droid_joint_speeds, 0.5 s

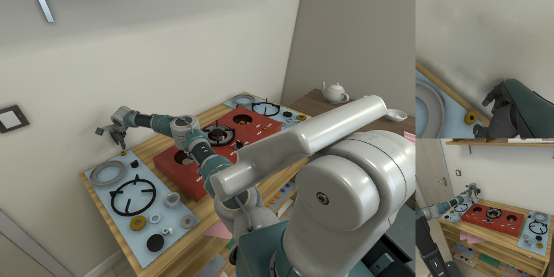R joints 71 85 -75 42 79 -50 21, 397 -823 925, 0 -1 -100, 52 -85 1, 23, tips 15 20 124, 15 73 125, 6 44 74, -10 41 66, -21 40 59. Torso joints 658. Base. Camera 194 68 1558, -21 -76 -61, -96 29 -4

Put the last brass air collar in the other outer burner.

[-0.12, -0.05, -0.03, -0.08, 0.12, 0.12, -0.02, 0.76, 0.000, 0.000, 0.000, 0.000, 0.000, 0.000, 0.000, 0.000, 0.000, 0.000, 0.000, 0.000, 0.000, 0.000, 0.000, 0.000, 0.000, 0.000, 0.000]
